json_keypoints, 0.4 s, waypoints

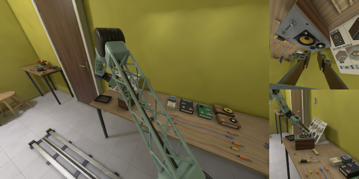R 866 -119 200, -16 -81 -57, 97 -24 7, 32. Base. Head -24 32. Camera 62 174 722, 77 -34 -54, -40 -92 0
{"arm": {"points": [885.2, -22.2, 268.2, 841.1, -113.3, 198.6, 891.6, -125.5, 202.1]}, "base": [0.0, 0.0, 0.000], "head": [-0.412, 0.567]}

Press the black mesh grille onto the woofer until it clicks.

{"arm": {"points": [942.5, 41.5, 308.8, 874.3, 11.1, 197.6, 977.7, -45.7, 213.4]}}
